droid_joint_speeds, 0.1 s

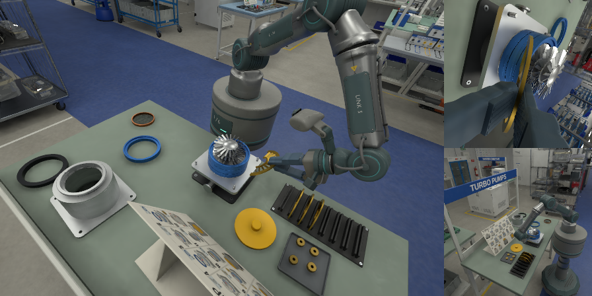R joints -69 50 87 -26 92 -114, 293 386 185, 17 -79 -58, 16 -56 81, 3. Torso joints 241. Base. Camera 740 572 647, -53 -49 -69, -74 66 10

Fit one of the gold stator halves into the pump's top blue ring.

[0.00, 0.26, -0.14, -0.22, 0.43, 0.06, 1.00, 0.000, 0.000, 0.000, 0.00]
